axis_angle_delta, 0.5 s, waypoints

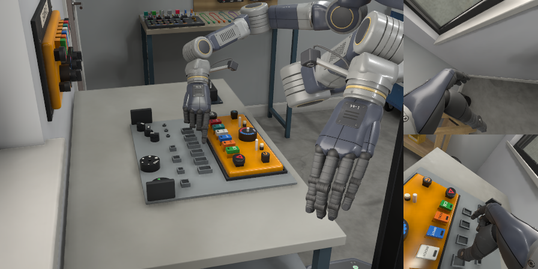R 534 -125 84, -1 0 -100, 21 98 0, 52, tips 15 1 124, 15 93 126, 7 43 74, -10 41 65, -21 40 59. L 473 505 282, 0 0 -100, -73 -68 0, 96, tips 15 12 123, 21 -106 124, 4 -106 125, -13 -107 122, -28 -104 102. Base. Camera 785 1051 673, -18 -88 -45, -98 21 -1

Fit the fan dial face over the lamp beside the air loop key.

right position: 15.6 3.7 -1.6; rotation: 0.00 -0.02 -1.00 34.9; gripper: 5.3; thumb: 0.0 0.0 0.0; index: 0.0 0.0 0.0; middle: 0.0 0.0 0.0; ring: 0.0 0.0 0.0; little: 0.0 -0.1 0.1
left position: 0.0 0.1 0.0
base: 0.0 0.0 0.0
